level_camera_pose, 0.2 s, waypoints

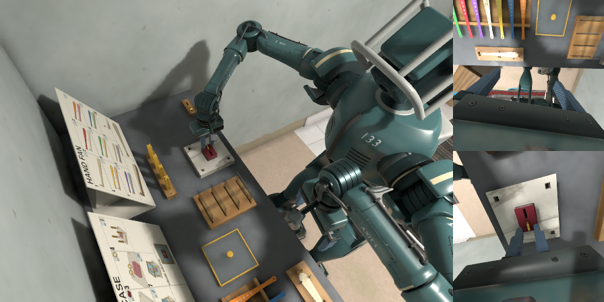R -36 918 706, 1 100 0, -87 0 -50, 23. L 231 698 302, 0 100 0, -32 0 95, 110. Base. Camera 1768, 3 81 59, 100 -4 0
R491729427501600500413500450023 L558674326500600500468500595110 B500500500

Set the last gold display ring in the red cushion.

R488726435501600500413501450023
